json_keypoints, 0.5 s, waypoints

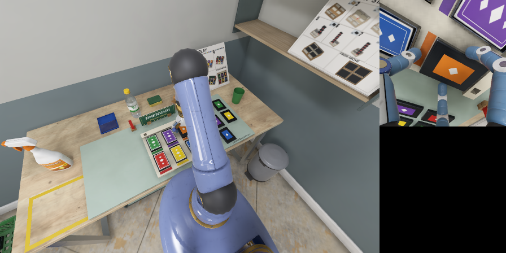R 465 -98 49, -2 0 -100, 100 1 -2, 78, tips 0 -45 146, 42 23 146, -42 23 147. Base. Camera 5 116 780, 52 -28 -81, -47 -88 0
{"arm": {"points": [467.2, -97.9, 168.6, 416.1, -98.7, 49.6, 513.8, -98.1, 47.7], "thumb": [0.0, -45.1, 146.2], "index": [41.7, 23.0, 146.5], "middle": [-41.8, 23.4, 146.8]}, "base": [0.0, 0.0, 0.000]}

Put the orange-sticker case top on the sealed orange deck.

{"arm": {"points": [471.7, -98.0, 172.6, 416.6, -98.8, 53.6, 522.2, -98.2, 51.7], "thumb": [0.0, -51.0, 146.2], "index": [44.1, 26.9, 146.5], "middle": [-44.1, 26.1, 145.8]}, "base": [0.2, -0.3, 0.000]}
